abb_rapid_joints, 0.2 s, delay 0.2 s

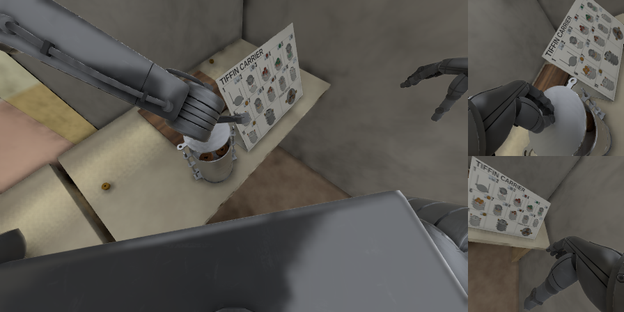R joints -65 63 93 127 90 -81 10, 323 -467 336, 0 0 -100, 100 0 0, 81, tips 13 -11 103, 18 89 104, 3 90 105, -11 90 102, -24 88 86. L joints 127 11 -122 132 70 -70 130, 393 10 243, 0 0 -100, -99 -11 0, 6, tips 12 -30 103, 20 -46 105, 5 -51 105, -8 -29 53, -18 -34 44. Torso joints 765. Base. Camera 115 -14 615, 45 -8 -89, -17 -98 0
T_ROB_R: MoveAbsJ [-64.8,62.8,93.0,126.7,89.8,-80.8,9.6], vmax, fine, tool0;
T_ROB_R: g_MoveTo 80.6;
T_ROB_R: Set_thumb [12.6,-10.5,103.2];
T_ROB_R: Set_index [17.7,89.0,104.3];
T_ROB_R: Set_middle [3.3,89.6,105.3];
T_ROB_R: Set_ring [-10.5,89.9,102.2];
T_ROB_R: Set_little [-23.6,87.8,85.8];
T_ROB_L: MoveAbsJ [127.3,11.0,-121.8,132.1,69.7,-69.8,129.9], vmax, fine, tool0;
T_ROB_L: g_MoveTo 6.5;
T_ROB_L: Set_thumb [12.5,-29.8,103.2];
T_ROB_L: Set_index [19.9,-46.4,104.7];
T_ROB_L: Set_middle [4.8,-51.3,104.9];
T_ROB_L: Set_ring [-8.0,-29.1,52.9];
T_ROB_L: Set_little [-17.8,-33.7,43.9];
Set_torso [765.3];
Set_base [0.0,0.0,0.0];

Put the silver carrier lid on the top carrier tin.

T_ROB_R: MoveAbsJ [-64.8,62.7,93.0,126.6,89.9,-80.8,9.5], vmax, fine, tool0;
T_ROB_L: MoveAbsJ [126.5,10.5,-122.1,132.0,68.7,-69.8,130.6], vmax, fine, tool0;
T_ROB_L: g_MoveTo 0.0;
T_ROB_L: Set_thumb [14.4,-48.4,95.3];
T_ROB_L: Set_index [17.7,-37.7,101.4];
T_ROB_L: Set_middle [4.7,-40.5,99.8];
T_ROB_L: Set_ring [-8.1,-29.8,52.3];
T_ROB_L: Set_little [-17.6,-33.8,43.8];
Set_base [0.1,0.0,0.0];
